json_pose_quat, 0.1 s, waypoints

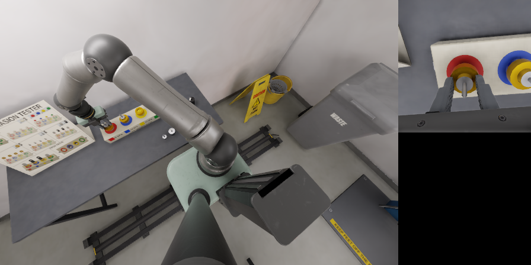R 507 388 102, 0 0 -100, -1 -100 0, 33. Base. Camera -20 120 755, 31 -20 -93, -53 -85 0
{"arm": {"position": [0.507, 0.388, 0.102], "rotation": [0.002, -1.000, 0.003, 0.000], "gripper": 0.033}, "base": [0.000, 0.000, 0.000]}

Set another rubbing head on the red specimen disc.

{"arm": {"position": [0.507, 0.388, 0.103], "rotation": [0.002, -1.000, 0.000, 0.000], "gripper": 0.040}}
